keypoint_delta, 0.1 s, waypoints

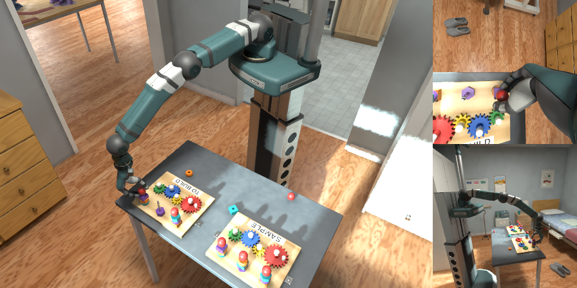R -309 916 747, 58 80 13, -78 60 -17, 35, tips 15 22 124, 21 71 125, 4 72 125. Base. Camera 1020, -1 67 74, 100 2 0

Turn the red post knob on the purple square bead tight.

R534498457423502615454505555t500500500i500501500m500500499 B500500500
